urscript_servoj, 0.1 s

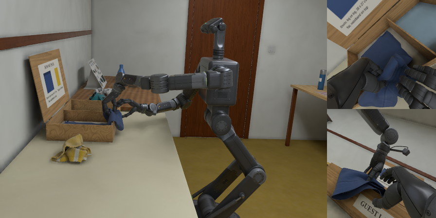R joints 22 33 -45 96 -104 -19 140, 554 -87 934, 80 43 -41, 36 19 91, 62, tips 15 9 124, 21 85 125, 4 85 125, -13 86 121, -28 88 109. L joints 84 3 -89 55 61 -71 57, 611 -25 933, -17 0 -98, -98 0 17, 4, tips 15 -35 125, 22 -54 126, 4 -54 126, -12 -54 120, -28 -50 108. Torso joints 325. Base. Camera 448 1896 1447, -8 -97 -24, -100 7 5
servoj([0.3768, 0.5756, -0.7897, 1.6745, -1.8073, -0.3367, 2.4405]) # right
rq_move(92) # right
set_thumb([0.015, 0.009, 0.124]) # right
set_index([0.021, 0.085, 0.125]) # right
set_middle([0.004, 0.085, 0.125]) # right
set_ring([-0.013, 0.086, 0.121]) # right
set_little([-0.028, 0.088, 0.109]) # right
servoj([1.4680, 0.0459, -1.5575, 0.9611, 1.0720, -1.2342, 1.0010]) # left
rq_move(245) # left
set_thumb([0.015, -0.035, 0.125]) # left
set_index([0.022, -0.054, 0.126]) # left
set_middle([0.004, -0.054, 0.126]) # left
set_ring([-0.012, -0.054, 0.120]) # left
set_little([-0.028, -0.050, 0.108]) # left
set_torso([0.325])
set_base([0.000, 0.000, 0.0000])

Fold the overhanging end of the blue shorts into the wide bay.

servoj([0.4769, 0.6011, -0.8766, 1.6170, -1.8720, -0.3504, 2.5872]) # right
rq_move(91) # right
set_ring([-0.013, 0.085, 0.121]) # right
set_little([-0.028, 0.087, 0.109]) # right
servoj([1.4680, 0.0465, -1.5580, 0.9632, 1.0718, -1.2347, 1.0019]) # left
rq_move(254) # left
set_thumb([0.018, -0.059, 0.115]) # left
set_index([0.020, -0.040, 0.121]) # left
set_middle([0.005, -0.047, 0.123]) # left
